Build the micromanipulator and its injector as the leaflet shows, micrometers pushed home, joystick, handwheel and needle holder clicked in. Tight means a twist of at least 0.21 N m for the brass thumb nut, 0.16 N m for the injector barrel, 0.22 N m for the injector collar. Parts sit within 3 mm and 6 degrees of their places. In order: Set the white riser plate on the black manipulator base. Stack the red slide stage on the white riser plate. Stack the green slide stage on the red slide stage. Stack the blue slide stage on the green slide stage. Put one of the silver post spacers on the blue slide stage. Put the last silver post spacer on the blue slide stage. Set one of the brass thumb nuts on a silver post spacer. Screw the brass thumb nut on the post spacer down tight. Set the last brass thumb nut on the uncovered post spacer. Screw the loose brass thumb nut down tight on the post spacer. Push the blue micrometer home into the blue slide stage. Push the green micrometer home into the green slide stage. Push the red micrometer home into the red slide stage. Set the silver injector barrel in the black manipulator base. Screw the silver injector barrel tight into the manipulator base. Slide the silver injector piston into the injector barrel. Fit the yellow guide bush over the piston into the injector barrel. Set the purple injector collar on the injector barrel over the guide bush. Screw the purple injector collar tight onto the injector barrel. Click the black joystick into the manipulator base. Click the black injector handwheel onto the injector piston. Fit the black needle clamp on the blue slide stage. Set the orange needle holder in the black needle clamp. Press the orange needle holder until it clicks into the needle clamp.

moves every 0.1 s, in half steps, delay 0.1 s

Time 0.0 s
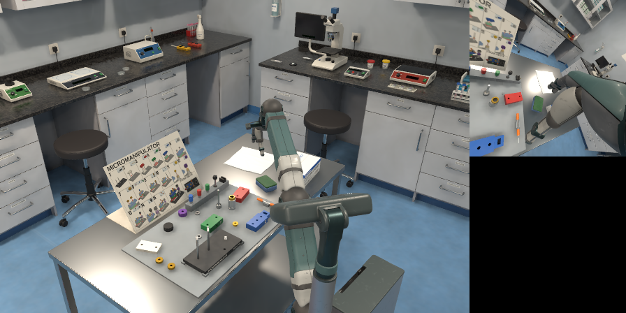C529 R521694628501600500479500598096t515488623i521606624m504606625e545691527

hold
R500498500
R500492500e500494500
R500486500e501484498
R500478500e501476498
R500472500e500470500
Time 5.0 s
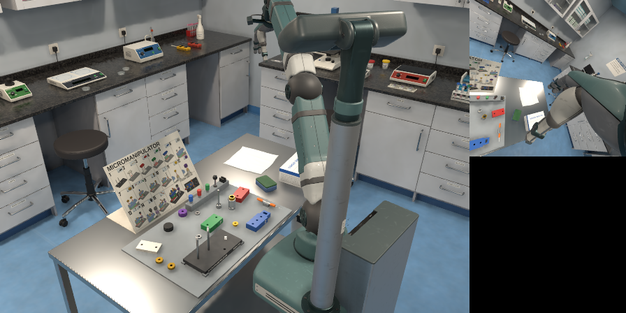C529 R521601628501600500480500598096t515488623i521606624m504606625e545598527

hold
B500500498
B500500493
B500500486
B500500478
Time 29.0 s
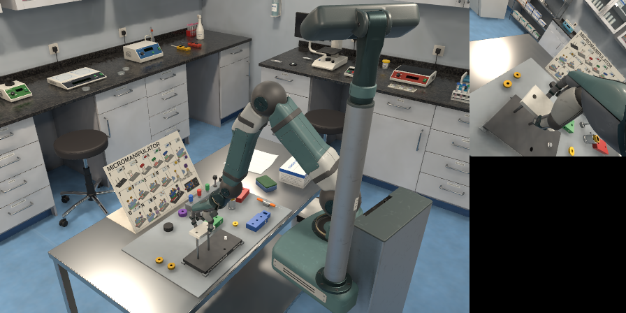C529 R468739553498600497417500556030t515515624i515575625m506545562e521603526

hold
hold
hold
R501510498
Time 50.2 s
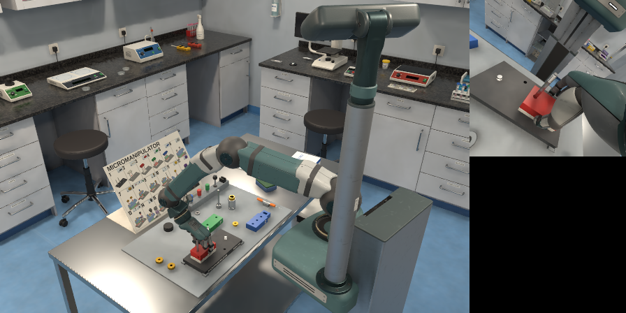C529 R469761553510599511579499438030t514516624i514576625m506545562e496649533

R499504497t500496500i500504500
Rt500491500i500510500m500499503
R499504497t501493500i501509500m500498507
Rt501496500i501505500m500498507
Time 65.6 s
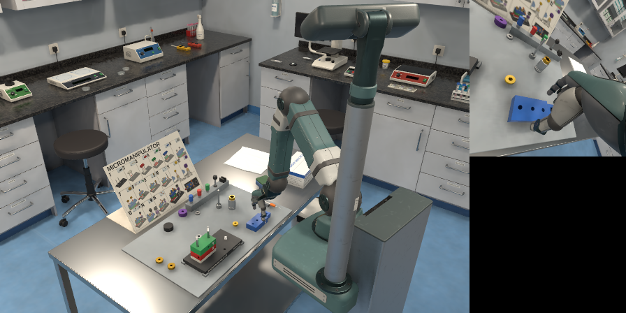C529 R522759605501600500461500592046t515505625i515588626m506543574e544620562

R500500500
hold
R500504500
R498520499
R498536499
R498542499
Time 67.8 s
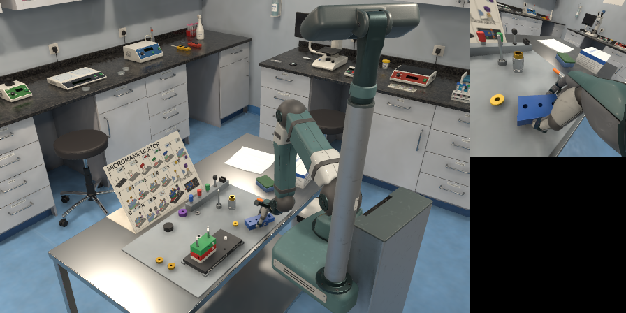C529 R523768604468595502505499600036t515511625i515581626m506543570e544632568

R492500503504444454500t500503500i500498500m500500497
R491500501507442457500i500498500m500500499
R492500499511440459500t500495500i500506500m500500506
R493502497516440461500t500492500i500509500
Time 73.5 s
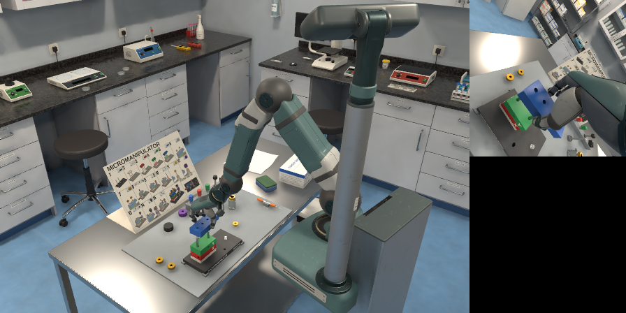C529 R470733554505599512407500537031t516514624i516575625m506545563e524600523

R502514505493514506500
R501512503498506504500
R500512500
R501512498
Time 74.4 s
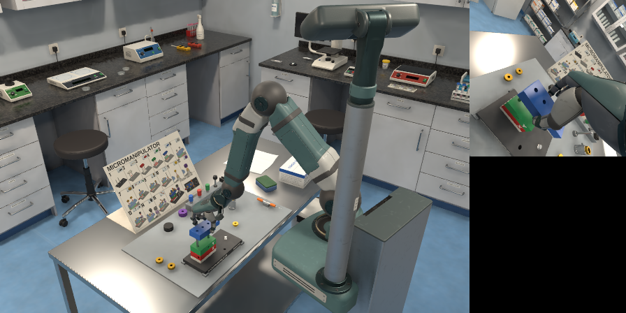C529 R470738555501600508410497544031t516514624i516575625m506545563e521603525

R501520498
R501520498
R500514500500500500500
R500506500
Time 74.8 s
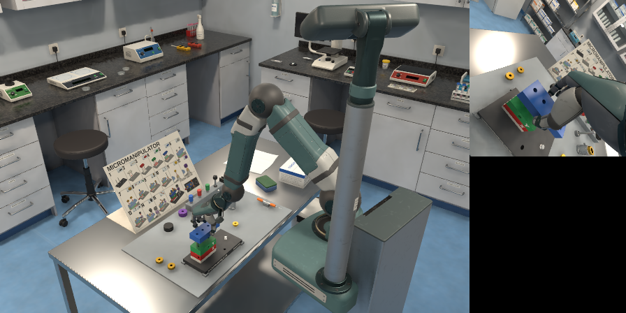C529 R470742554501600508410498544031t516514624i516575625m506545563e519606527

hold
hold
R500516500
R500532500
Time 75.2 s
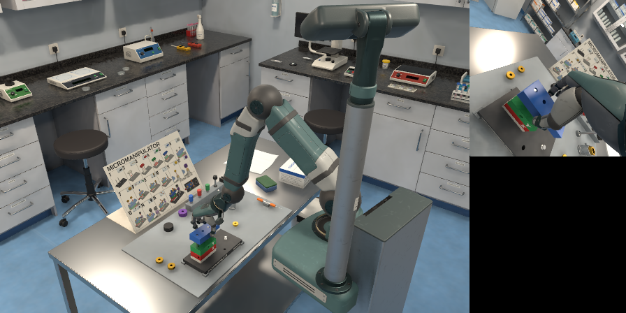C529 R470743554501600508410497544031t516514624i516575625m506545563e518607528

R500534500
R500522500
R501510498
hold
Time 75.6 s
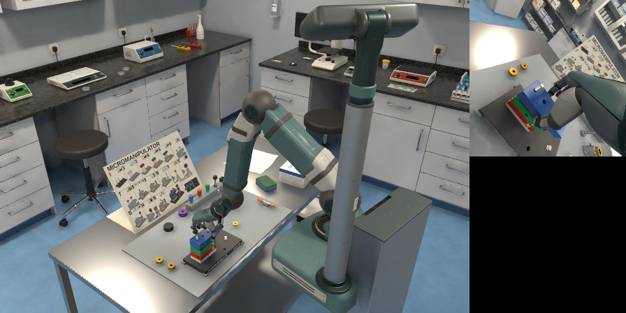C529 R470749554501600508410498544031t516514624i516575626m506545563e515611530

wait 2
R500500500t500505500i500494499
Rt499500500i500500501
Rt500498500i500502500
Rt500496500i500504500
Rt500490500i500512499m500499503
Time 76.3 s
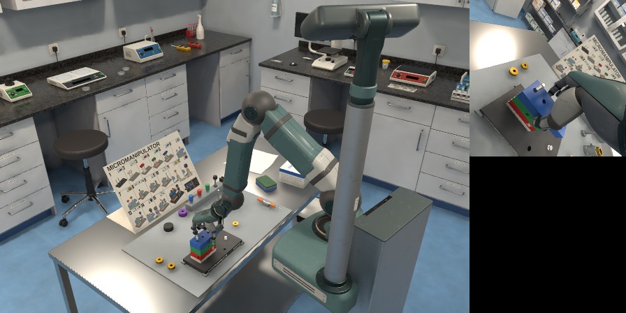C529 R470749554501600508410498544036t515511624i515579626m506545563e515611530

Rt500479499i500523499m500500506
Rt500480499i500524498m500500506
Rt500485498m500500506
Rm500500505
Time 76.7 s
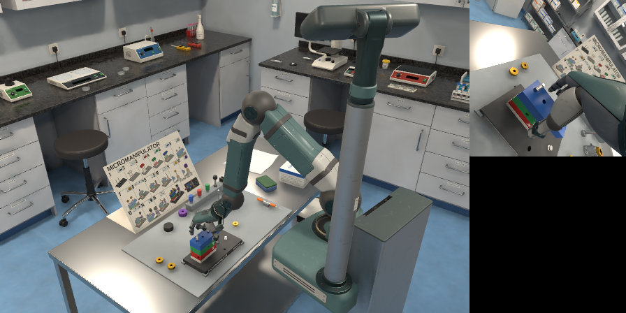C529 R470749554501600508410498544069t515490624i515604624m506544570e515611530

Rm500500504
Rt500499500
hold
Rm500500501
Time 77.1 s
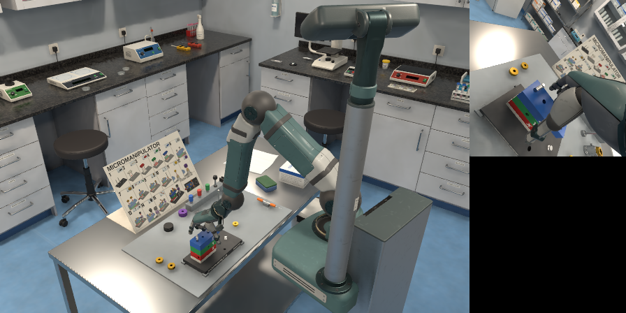C529 R470749554501600508410498544072t515487623i515605624m506544573e515611530

hold
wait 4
R500480500
R500446500
R499432517498504499500
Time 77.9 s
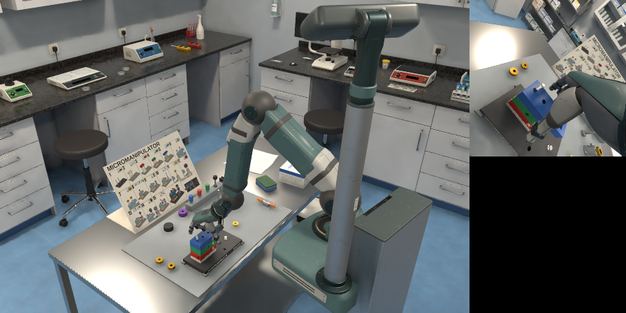C529 R469744554501600508410497544072t515488623i515605624m506544574e518607528

R495446548497512497500
R486478585495518496500
R482510614493522495500
R482534629492524494500
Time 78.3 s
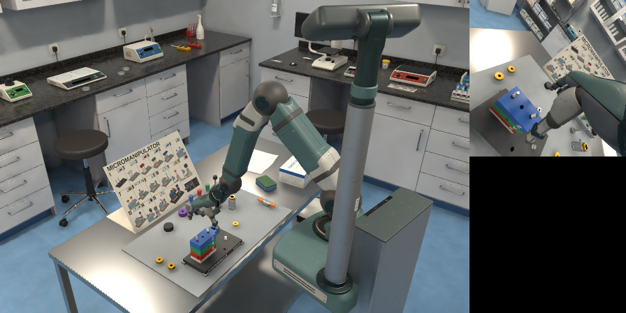C529 R468738566504600505415500552072t515488623i515605624m506544574e522606532

R483542632493524497500
R483548632493524497500
R485554633493522497500
R486558620494518498500
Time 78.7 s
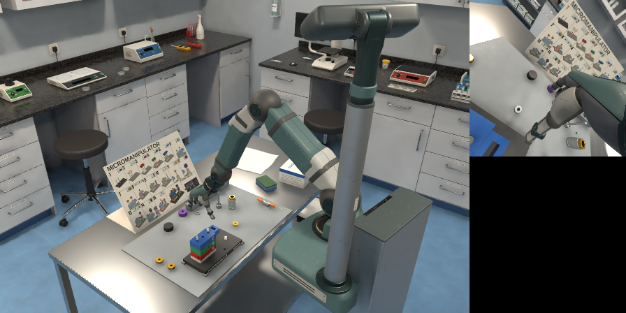C529 R463748596508600496426508567072t515488623i515605624m506544574e519621546

R490560600496516498500
R495552568498510499500
R498536532500504500500
R501522509
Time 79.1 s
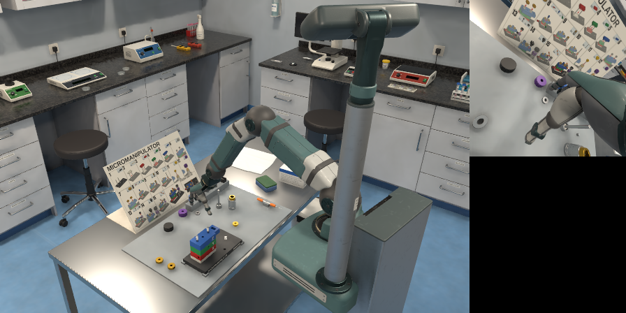C529 R462758610509599493432511572072t515488623i515605624m506544574e518635554

R502512501
R502508501
hold
hold
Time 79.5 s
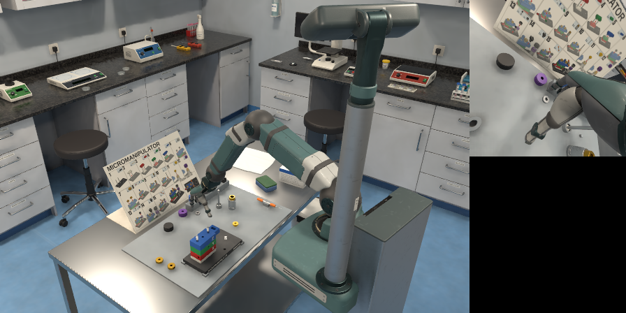C529 R462760611508599493432511572072t515488623i515605624m506544574e517637554

hold
hold
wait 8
R500518500
R500536500
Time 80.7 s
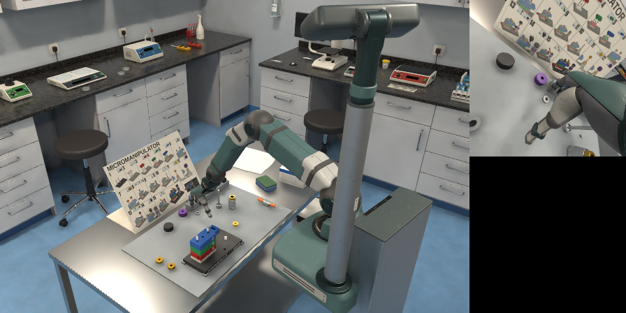C529 R462763611508599493432511572072t515488623i515605624m506544574e517637555

R500540500500502500500
R500532500
R500518500
hold
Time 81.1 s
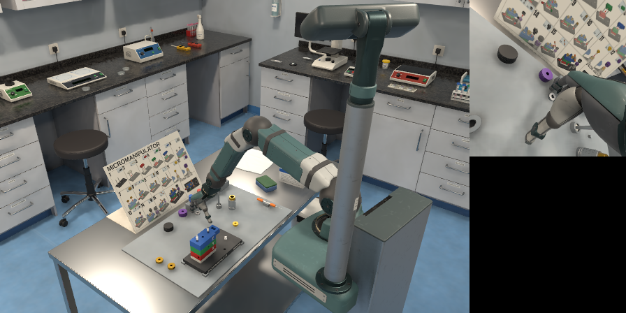C529 R462768611508599493432511573072t515488623i515605624m506544574e516643556

R500500500500500500500
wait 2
R510500502
R520500504500502500500
R522500505500504500500
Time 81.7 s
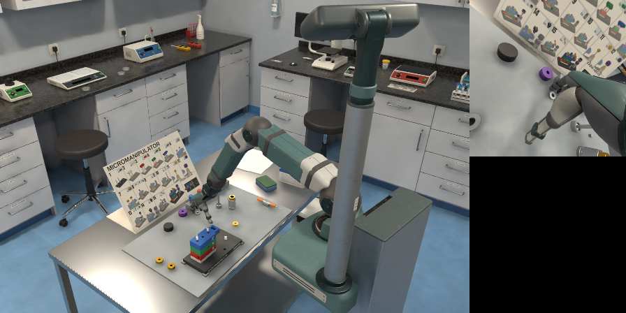C529 R464768611508599493433511573072t515488623i515605624m506544574e517642556

R521500507500504500500
R520500504500504500500
R519500501
R513500501
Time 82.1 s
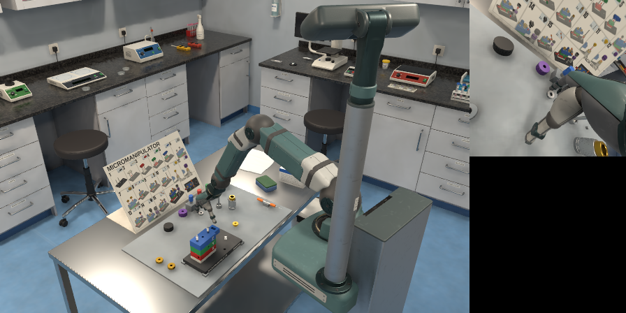C529 R468768612508599493434510575072t515488623i515605624m506544574e518641557

hold
R500496500
R496494500
R496494500
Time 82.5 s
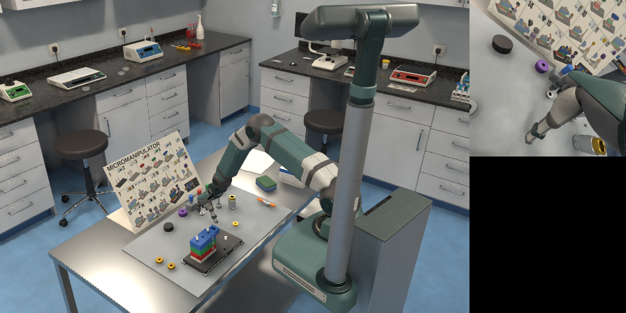C529 R468768612508599493434510575072t515488623i515605624m506544574e519640557

hold
hold
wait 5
R497470492503498503500
R489442476507496505500
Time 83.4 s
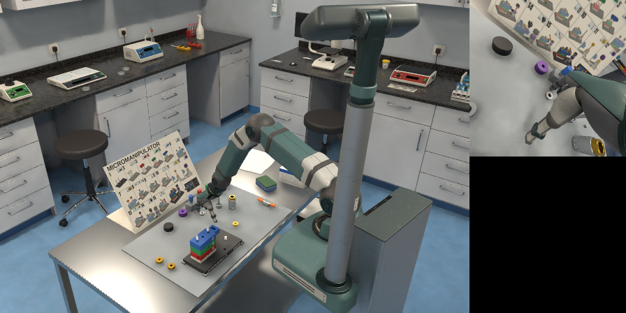C529 R468767612508599493434510575072t515488623i515605624m506544574e519638556

R467434434514488513500
R449450396520480519500
R446478390522478520500
R459506413516482518500
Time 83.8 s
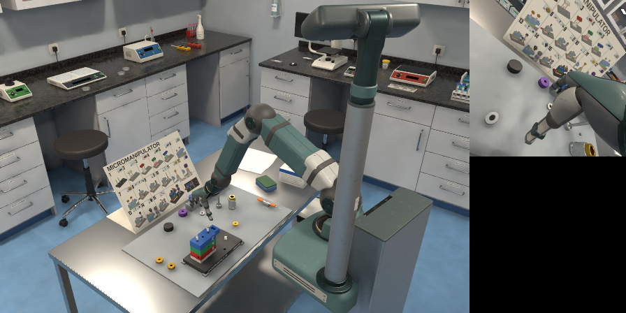C529 R459755595496600507425492566072t515488623i515605624m506544574e515627547

R475522450509490510500
R489524480
R496518494
R499510497
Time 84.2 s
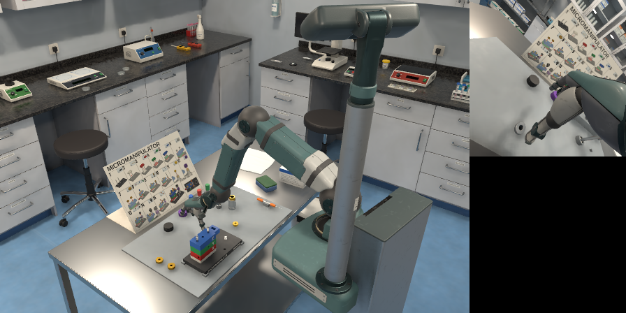C529 R455759589491599510423486562072t515488623i515605624m506544574e512630545

hold
hold
hold
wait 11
R499520502
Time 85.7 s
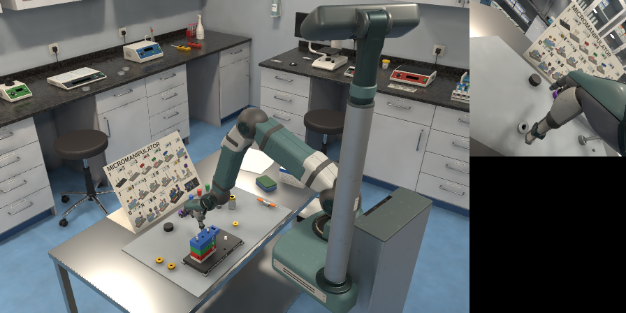C529 R455760589491599510423486562072t515488623i515605624m506544574e512631545

R501536503
R501542503
R499532502
R500518500
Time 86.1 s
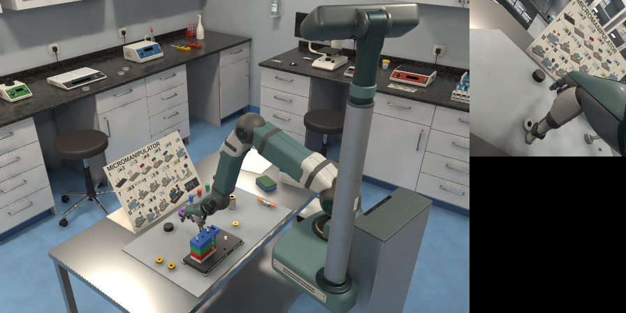C529 R455768589491599510423487563072t515488623i515605624m506544574e510637547

hold
hold
hold
R491500501
R484500502
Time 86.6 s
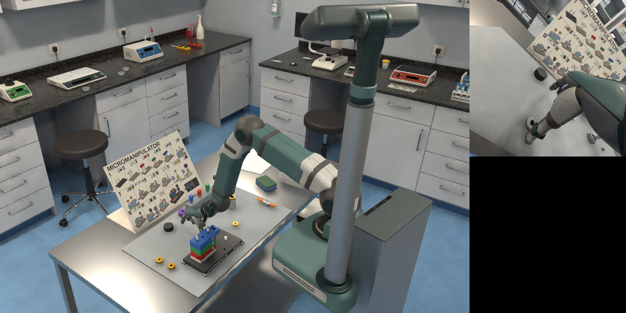C529 R455768589491599510423486562072t515488623i515605624m506544574e510638547

R481498505500498500500
R482498506
R490500504
R497500501
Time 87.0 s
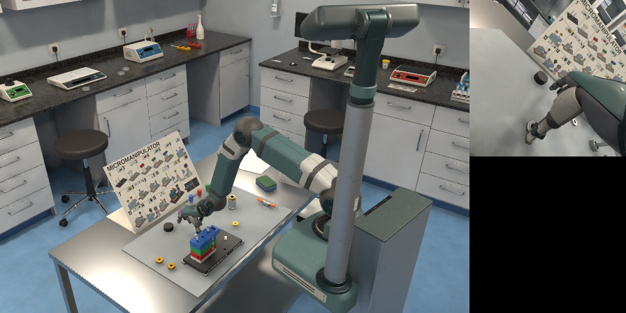C529 R451768590491599510422487562072t515487623i515605624m506544574e509639547

R501496498
R503492497
hold
hold
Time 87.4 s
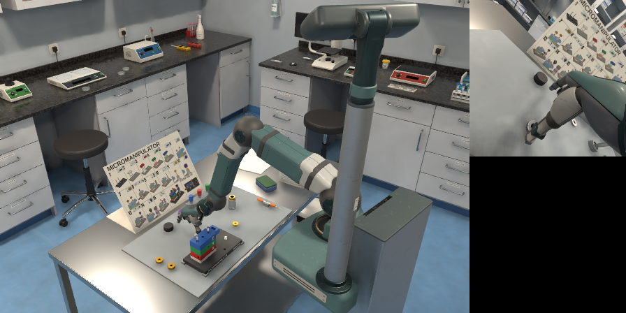C529 R452767590491599510423486562072t515487623i515605624m506544574e509638546

R500500500
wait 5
R500484500
R500472500
R500476500
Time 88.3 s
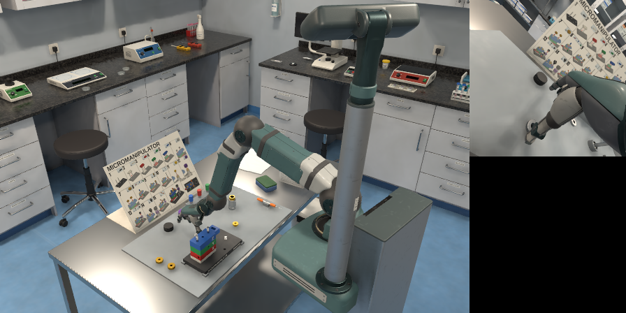C529 R452765590491599510423486562072t515487623i515605624m506544574e510635546

hold
R500498500
hold
hold
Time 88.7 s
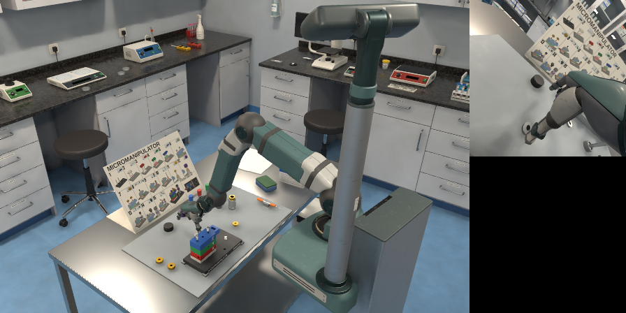C529 R452763590491599510423486562072t515487623i515605624m506544574e510634546

hold
hold
hold
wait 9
R512498492492506499500t500510501i500484501
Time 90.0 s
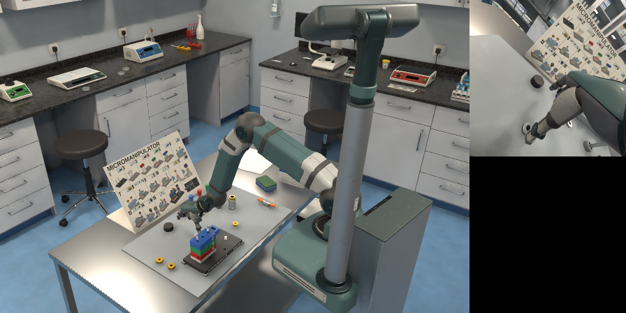C529 R452763590491599510423486562072t515487623i515605624m506544574e510634546

R526498485484514497500t500512501i500483498
R538514477477520497500t500513501i500485495
R541534476476522496500t500510497i501487483
R527536483484514497500t500511490i501489485
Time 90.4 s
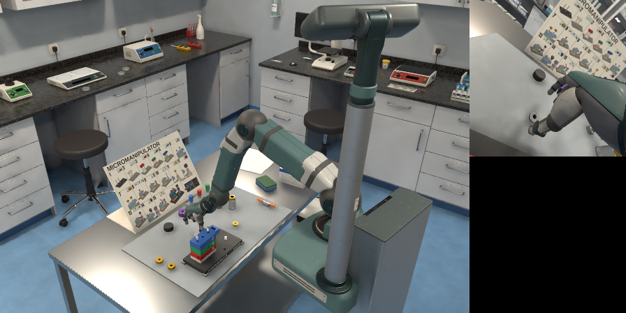C529 R459767584493600495432499573042t515505623i516580613m506544574e511633546

R511526494t501513483i501490490
R503516499i500497497
R500508500t500510491i500496500
R500504500t499501501i501497499m500500499
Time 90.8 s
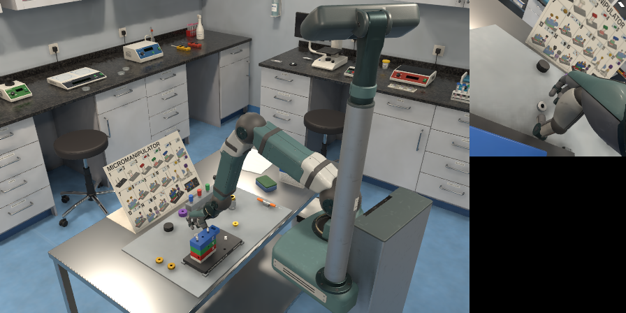C529 R460770584493600494432499574026t516518607i516573608m506544574e510636547

Rt500502499i500498500m500499500
Ri500499500
Rt500504497i500497499m500500499
R500502500t500504499i500500501m500501500
R499512502t500502500i500499500
